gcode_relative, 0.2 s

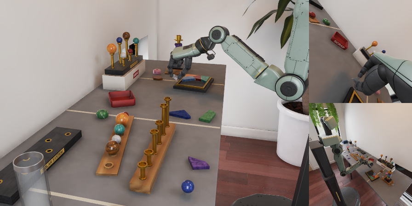R 529 -176 79, 24 -25 -94, 97 1 25, 7, tips 19 38 149, 21 74 150, 9 54 76, -13 51 67. Base. Camera 431 1057 452, 14 -91 -38, -99 -16 0

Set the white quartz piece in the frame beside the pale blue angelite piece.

G91 G1 X-24.9 Y-39.1 Z-4.6 A-0.4 B-1.4 C-4.5 S0.0
